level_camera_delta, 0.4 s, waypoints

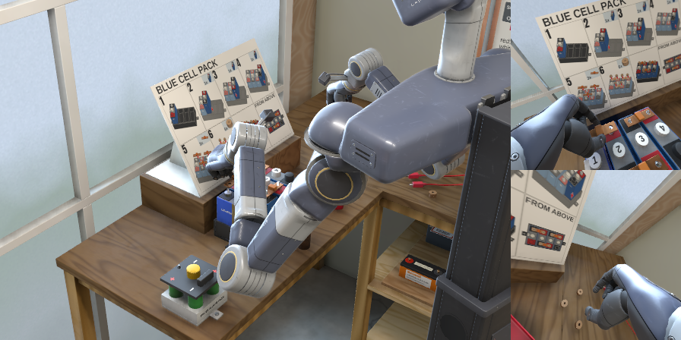R 237 912 1780, 0 100 1, -34 -1 94, 16, tips 15 25 124, 16 69 125, 7 43 74, -10 40 66, -21 39 60. L -41 919 1475, 23 92 32, 80 0 -60, 8, tips 15 -29 124, 16 -60 126, 7 -44 65, -10 -42 58, -22 -41 52. Base. Camera 1085, 1 52 85, 100 -1 0

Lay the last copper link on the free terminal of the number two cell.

R500500500t500500500i500500500m500500500r500500500l500500500 L498504501500500500492t500494498i501506498m500500500r500500500l500500500 B500500500
